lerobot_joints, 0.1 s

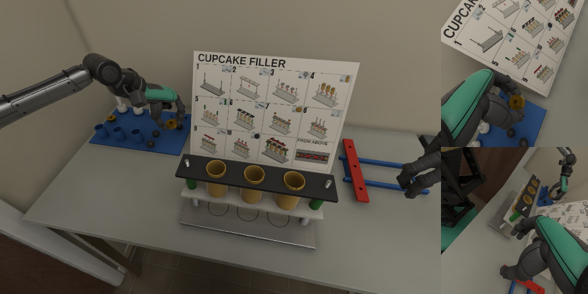R joints 89 89 -82 115 125 -78 -69, 363 -293 1007, -1 0 -100, -2 100 0, 63, tips 15 7 124, 24 85 125, 6 86 125, -10 41 66, -21 39 60. L joints 60 63 -58 100 80 -55 -8, 540 244 920, 1 0 -100, -78 63 -1, 25, tips 15 -26 124, 23 -66 125, 6 -66 125, -10 -42 56, -22 -41 51. Torso joints 270. Base. Head 11 43. Camera 123 15 1321, 65 14 -75, 19 -98 -2
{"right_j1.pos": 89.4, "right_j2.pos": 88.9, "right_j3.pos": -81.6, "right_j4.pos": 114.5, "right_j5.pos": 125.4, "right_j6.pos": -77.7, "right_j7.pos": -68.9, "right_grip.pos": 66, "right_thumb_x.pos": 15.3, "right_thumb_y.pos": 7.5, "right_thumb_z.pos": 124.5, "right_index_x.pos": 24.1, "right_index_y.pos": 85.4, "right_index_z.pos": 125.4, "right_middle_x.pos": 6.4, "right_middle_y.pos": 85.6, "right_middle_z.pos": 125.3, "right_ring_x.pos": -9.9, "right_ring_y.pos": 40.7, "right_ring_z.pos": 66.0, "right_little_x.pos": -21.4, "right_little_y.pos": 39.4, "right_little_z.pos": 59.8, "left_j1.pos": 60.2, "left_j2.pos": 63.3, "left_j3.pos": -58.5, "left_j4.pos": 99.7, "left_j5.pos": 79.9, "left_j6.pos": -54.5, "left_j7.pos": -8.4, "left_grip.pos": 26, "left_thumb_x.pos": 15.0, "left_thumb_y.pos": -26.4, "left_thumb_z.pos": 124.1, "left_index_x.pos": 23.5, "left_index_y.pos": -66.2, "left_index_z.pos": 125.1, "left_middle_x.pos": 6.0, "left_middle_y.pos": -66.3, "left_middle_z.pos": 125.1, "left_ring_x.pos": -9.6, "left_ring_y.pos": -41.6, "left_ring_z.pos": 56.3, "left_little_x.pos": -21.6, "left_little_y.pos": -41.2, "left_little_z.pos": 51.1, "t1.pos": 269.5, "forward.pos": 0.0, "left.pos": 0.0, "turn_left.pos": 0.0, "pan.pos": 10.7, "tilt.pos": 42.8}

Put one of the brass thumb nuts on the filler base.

{"right_j1.pos": 89.4, "right_j2.pos": 89.0, "right_j3.pos": -81.6, "right_j4.pos": 114.6, "right_j5.pos": 125.4, "right_j6.pos": -77.7, "right_j7.pos": -68.9, "right_grip.pos": 66, "right_thumb_x.pos": 15.4, "right_thumb_y.pos": 7.2, "right_thumb_z.pos": 124.5, "right_index_x.pos": 24.1, "right_index_y.pos": 84.8, "right_index_z.pos": 125.5, "right_middle_x.pos": 6.4, "right_middle_y.pos": 84.9, "right_middle_z.pos": 125.4, "right_ring_x.pos": -10.0, "right_ring_y.pos": 40.7, "right_ring_z.pos": 65.7, "right_little_x.pos": -20.9, "right_little_y.pos": 39.4, "right_little_z.pos": 59.5, "left_j1.pos": 61.0, "left_j2.pos": 61.8, "left_j3.pos": -58.7, "left_j4.pos": 107.3, "left_j5.pos": 75.6, "left_j6.pos": -57.1, "left_j7.pos": -0.9, "left_grip.pos": 11, "left_thumb_x.pos": 16.2, "left_thumb_y.pos": -41.8, "left_thumb_z.pos": 120.1, "left_index_x.pos": 22.4, "left_index_y.pos": -58.8, "left_index_z.pos": 123.2, "left_middle_x.pos": 5.7, "left_middle_y.pos": -58.7, "left_middle_z.pos": 122.5, "left_ring_x.pos": -10.1, "left_ring_y.pos": -42.7, "left_ring_z.pos": 55.8, "left_little_x.pos": -21.3, "left_little_y.pos": -41.2, "left_little_z.pos": 51.0, "t1.pos": 269.5, "forward.pos": 0.0, "left.pos": 0.1, "turn_left.pos": 0.0, "pan.pos": 10.8, "tilt.pos": 42.8}
